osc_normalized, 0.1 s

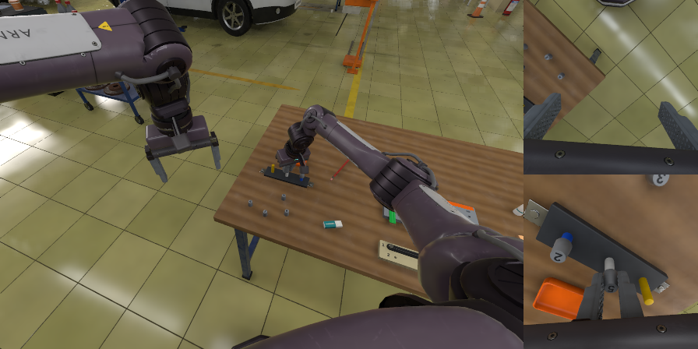R 654 -323 57, 26 0 -97, 0 100 0, 15. L 512 7 316, 0 0 -100, 0 100 0, 110. Camera 132 -29 690, 62 -22 -75, -34 -94 0

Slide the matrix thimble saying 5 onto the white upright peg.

[0.000, -0.001, -0.017, 0.000, 0.000, 0.000, 0.99, 0.000, 0.000, 0.000, 0.000, 0.000, 0.000, -1.00]
